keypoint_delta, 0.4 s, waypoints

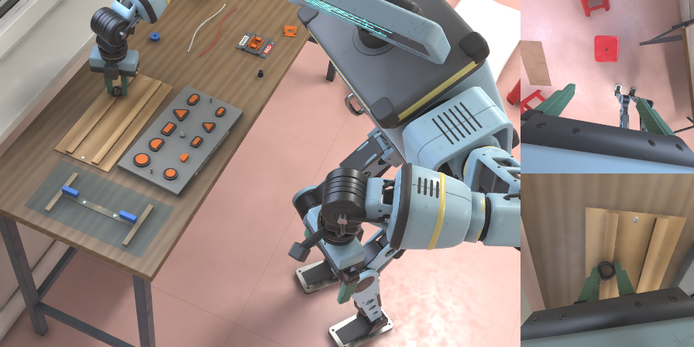R -262 1430 1389, 0 100 1, 99 0 -11, 27. L 197 1149 707, 0 100 0, -44 0 90, 110. Base. Camera 1456, 5 78 62, 100 -7 0

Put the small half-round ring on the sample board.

R507469491508499482494499516 L500500500 B500500500
